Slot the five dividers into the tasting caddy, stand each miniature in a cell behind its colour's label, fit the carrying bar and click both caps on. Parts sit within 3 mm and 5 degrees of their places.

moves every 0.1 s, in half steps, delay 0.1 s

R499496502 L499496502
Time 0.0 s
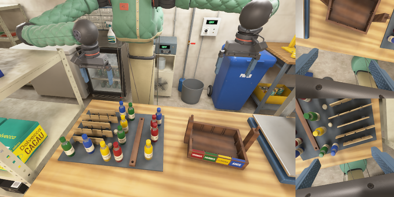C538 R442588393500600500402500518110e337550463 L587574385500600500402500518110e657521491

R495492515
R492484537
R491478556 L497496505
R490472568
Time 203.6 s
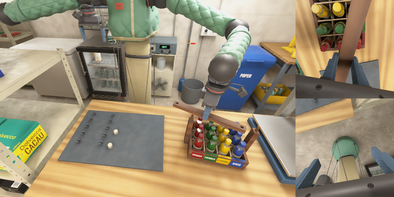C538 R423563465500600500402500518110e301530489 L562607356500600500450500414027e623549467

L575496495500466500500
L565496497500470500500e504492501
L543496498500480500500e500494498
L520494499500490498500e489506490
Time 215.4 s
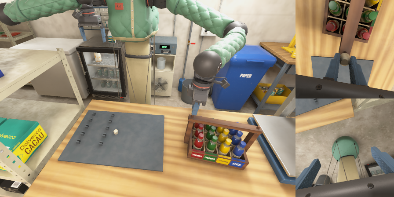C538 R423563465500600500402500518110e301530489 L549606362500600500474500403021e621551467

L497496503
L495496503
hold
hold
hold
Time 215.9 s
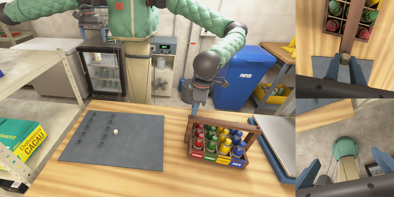C538 R423563465500600500402500518110e302530489 L548606362500600500474500403021e621552466

L497508503
L497518503
L497520503
L497514503
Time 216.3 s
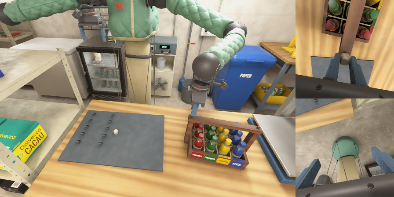C538 R423563465500600500402500518110e302530489 L548609362500600500474500403021e621552466

hold
L499502502
hold
hold
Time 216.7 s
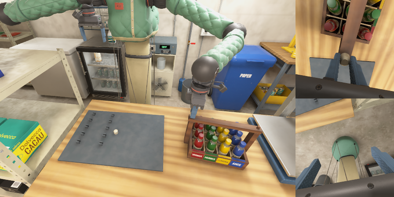C538 R423563465500600500402500518110e301530489 L548611362500600500474500403021e621553467

L497500503
L497508503
L497512503
L499514502
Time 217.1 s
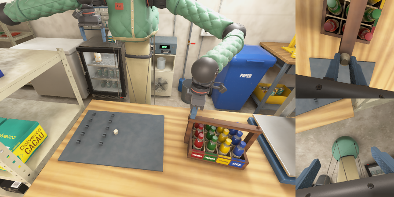C538 R423563465500600500402500518110e302530489 L548612362500600500474500403021e620554467

L499518502
L499522502
L497522503
hold
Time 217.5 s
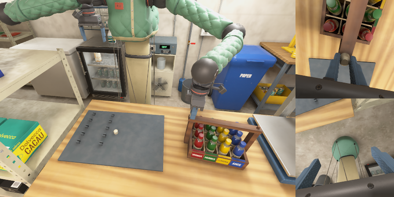C538 R423562466500600500402500518110e302530489 L548613362500600500474500403021e620554466

hold
L497508503
L497494503e494496491
L497492503
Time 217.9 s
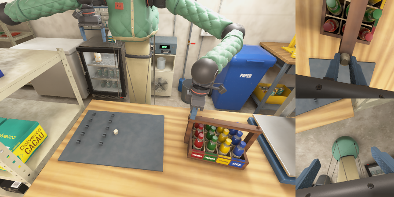C538 R423563465500600500402500518110e302530489 L548613362500600500474500403021e620554466

hold
hold
L497492503500500500523
hold
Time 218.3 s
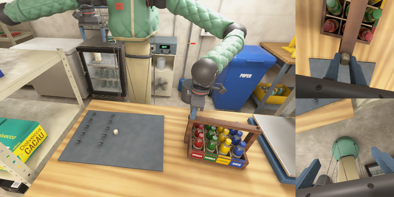C538 R423563465500600500402500518110e301530489 L548613362500600500474500403021e621553467

hold
hold
hold
hold
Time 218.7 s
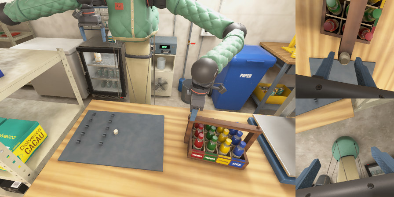C538 R423562465500600500402500518110e301530489 L548612362500600500474500403044e621553466

L499486502
L499470502
L493452504
L483434506
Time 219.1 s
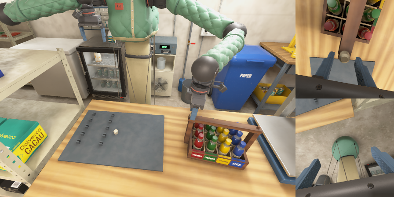C538 R423563465500600500402500518110e302530489 L548610362500600500474500403044e621552466

L463446509
L439484510
L419522513
L411540515e448534465
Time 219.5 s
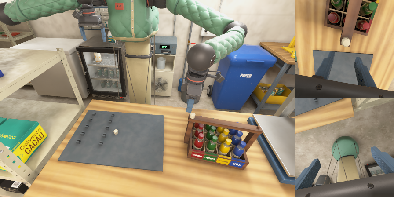C538 R423562465500600500402500518110e301530489 L540601363500600500474500403044e618551463

L407544516e444534464
L407544516e440538465
L409546516e439540467
L408546518
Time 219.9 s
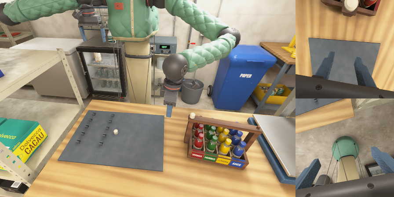C538 R423563465500600500402500518110e302530489 L518612366500600501474501403044e606560456

L406546518
L405546516
L405546514
L407546516e425536471
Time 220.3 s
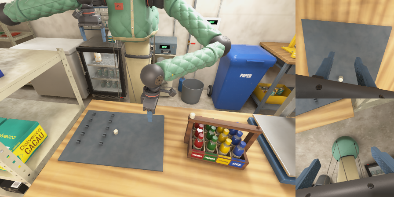C538 R423563465500600500402500518110e302529489 L501622369500600501474501403044e596567452

L409546516e426532473
L409546516e422534475
L405546516498500500500e416536477
L407546516e415534479
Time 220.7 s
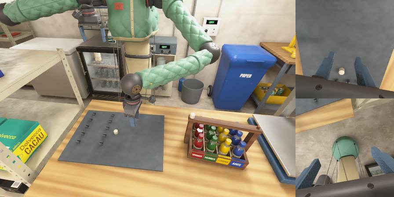C538 R422563465500600500402500518110e302530489 L478634372500600501474501403044e578576446

L413544517
L419540515
L437530511
L459520508
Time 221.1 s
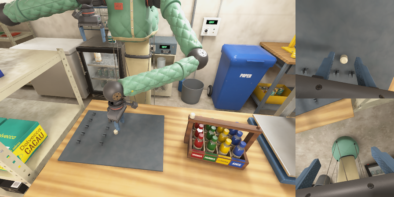C538 R422563465500600500402500518110e302530489 L459644374500600500474500403044e564582444

L479510505
hold
hold
hold
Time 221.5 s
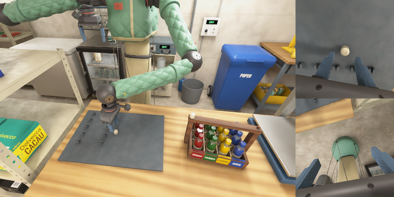C538 R422563465500600500402500518110e302529489 L455646375500600500474500403044e562583443

hold
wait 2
L504498501
hold
hold
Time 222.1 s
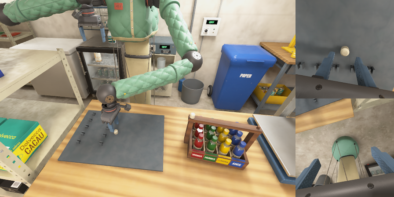C538 R422563465500600500402500518110e302530489 L455646375500600500474500403044e562583444

hold
L500518502
L500538502e478512501
L500544502e478512501
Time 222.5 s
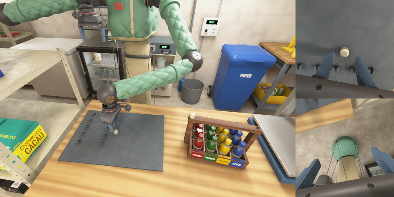C538 R422563465500600500402500518110e302530489 L455648375500600500474500403044e562584444

L500536500
L502520501
L500504502
hold
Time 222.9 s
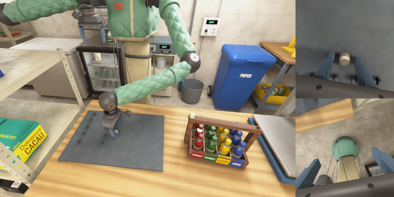C538 R422563465500600500402500518110e302530489 L455656375500600500474500403044e560586445

hold
L502496501500500500460
L502496501500500500460
L502496501500500500460
L500496502500500500471
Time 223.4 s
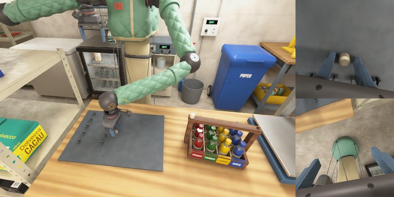C538 R422563465500600500402500518110e302529489 L455656375500600500474500403030e560586445

hold
hold
L502494501
L502478501
L506458501
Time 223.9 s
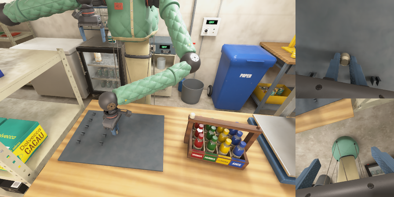C538 R422563465500600500402500518110e302529489 L455656375500600500474500403021e560586445

L528434497
L554420493e537466491
L577426488e552462496
L593438484e558466503
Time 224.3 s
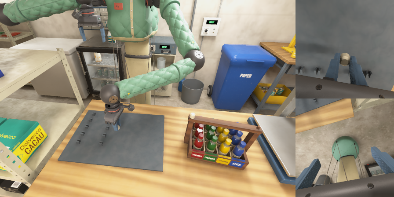C538 R422563465500600500402500518110e302529489 L463641373500600500474500403021e571579444

L601448484e560470508
L603448482e560468510
L599450485e554470512
L601446482e555468514
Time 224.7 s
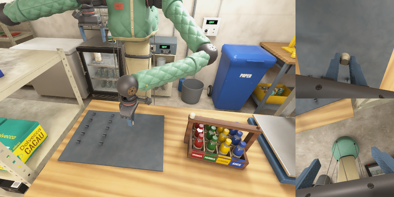C538 R422563465500600500402500518110e302530489 L481632370500600500474500403021e583573447

L599446483e551466515
L599448483e546466514
L597448483e544468514
L597448483e543470516
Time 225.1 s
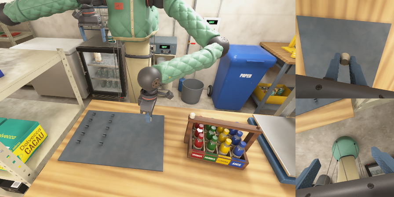C538 R423562465500600500402500518110e302529489 L503621366500600500474500403021e597565451

L599446483e541468515
L597448485e537468516
L599450485e535470516
L599454483e530472515
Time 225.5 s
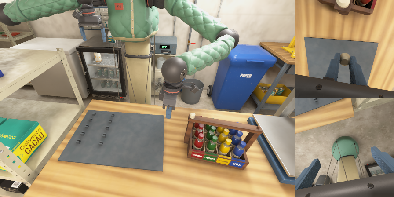C538 R423563465500600500402500518110e302530489 L525610362500600500474500403021e609557457

L603464482e528476516
L606478481e524480515
L609490482e523486517
L609496482e518490514
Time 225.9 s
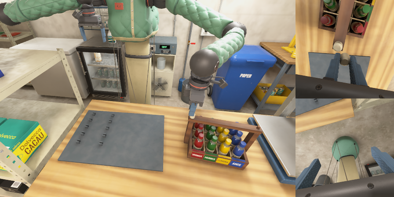C538 R423563465500600500402500518110e302530489 L547603357500600500474500403021e618551463

L611500482e515490513
L609500482e513488509
L606500481
L604500481
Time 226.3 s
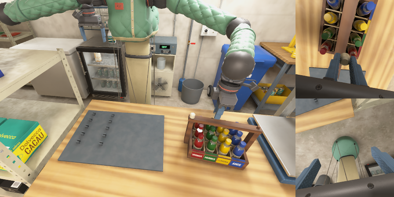C538 R423563465500600500402500518110e301530489 L574604352500600500474500403021e626546470

L609502482
L607502483
L603502484
L591502484
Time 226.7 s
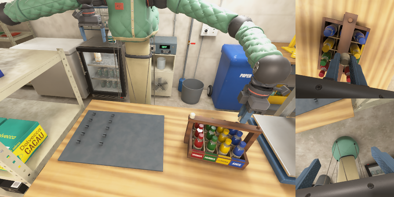C538 R423563465500600500402500518110e301530489 L598605348500600500474500403021e628545472

L568502490e486500483
L538500495e485498481
L516496498
hold
